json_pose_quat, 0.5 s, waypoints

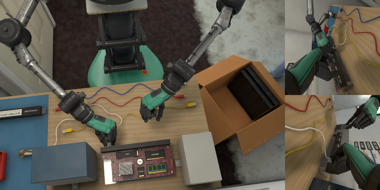R 678 -88 58, 66 1 -75, 4 100 5, 6, tips 14 32 124, 16 60 127, 7 45 63, -10 43 56, -22 42 51. L 621 84 116, 59 -4 -80, 0 100 -5, 17, tips 15 -25 124, 15 -69 125, 7 -43 74, -10 -40 66, -21 -39 59. Base. Camera 883 12 1004, -37 5 -93, 13 99 0
{"right": {"position": [0.678, -0.088, 0.058], "rotation": [0.354, 0.027, 0.935, 0.015], "gripper": 0.006, "thumb": [0.014, 0.032, 0.124], "index": [0.016, 0.060, 0.127], "middle": [0.007, 0.045, 0.063], "ring": [-0.010, 0.043, 0.056], "little": [-0.022, 0.042, 0.051]}, "left": {"position": [0.621, 0.084, 0.116], "rotation": [0.311, -0.007, 0.950, -0.023], "gripper": 0.017, "thumb": [0.015, -0.025, 0.124], "index": [0.015, -0.069, 0.125], "middle": [0.007, -0.043, 0.074], "ring": [-0.010, -0.040, 0.066], "little": [-0.021, -0.039, 0.059]}, "base": [0.000, 0.000, 0.000]}

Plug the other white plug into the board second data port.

{"right": {"position": [0.680, -0.088, 0.058], "rotation": [0.355, 0.028, 0.934, 0.015], "gripper": 0.018, "thumb": [0.015, 0.024, 0.124], "index": [0.015, 0.068, 0.125], "middle": [0.007, 0.044, 0.070], "ring": [-0.010, 0.041, 0.062], "little": [-0.022, 0.041, 0.055]}, "left": {"position": [0.622, 0.084, 0.116], "gripper": 0.016, "middle": [0.007, -0.044, 0.074], "ring": [-0.010, -0.041, 0.065], "little": [-0.021, -0.039, 0.060]}}
